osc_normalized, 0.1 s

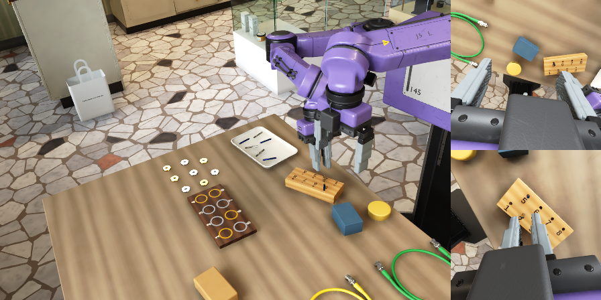R 480 -67 84, 9 23 -97, 94 -33 1, 18. L 568 69 236, 0 0 -100, 0 -100 0, 94. Camera 1116 541 778, -41 -70 -59, -81 57 -10

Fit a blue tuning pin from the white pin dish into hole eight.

[0.006, -0.038, 0.006, -0.081, -0.032, 0.069, 0.62, 0.000, 0.000, 0.000, 0.000, 0.000, 0.000, -1.00]
